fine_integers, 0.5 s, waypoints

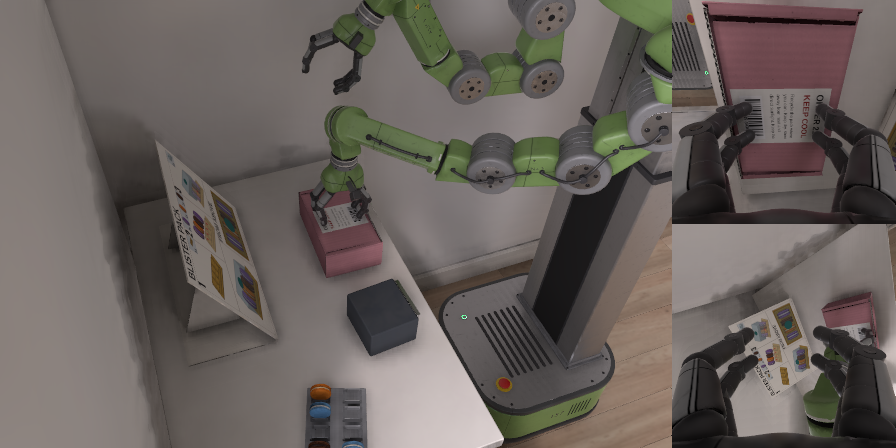R 553 -270 373, 60 -9 -80, -72 37 -58, 65, tips 18 -41 147, 18 41 146, -18 41 146, -18 -40 147. L 566 -124 92, 6 0 -100, 100 -2 6, 70, tips 18 43 147, 18 -43 146, -18 -43 146, -18 43 146. Base. Camera 935 898 1192, -23 -65 -72, -94 33 0
55290,-27039,37294,-14234,21746,-5786,6548,1830,-4083,14689,1842,4065,14645,-1842,4078,14643,-1842,-4046,14657,56641,-12393,9171,22153,21607,635,7026,1849,4278,14692,1842,-4348,14623,-1842,-4327,14635,-1842,4330,14644,0,0,0

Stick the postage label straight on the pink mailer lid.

55355,-27039,37263,-14242,21750,-5794,6471,1831,-4058,14645,1842,4093,14646,-1842,4041,14646,-1842,-3999,14657,56165,-12385,14204,22144,21590,718,6991,1850,4294,14649,1842,-4330,14649,-1842,-4337,14670,-1842,4389,14721,39,8,1
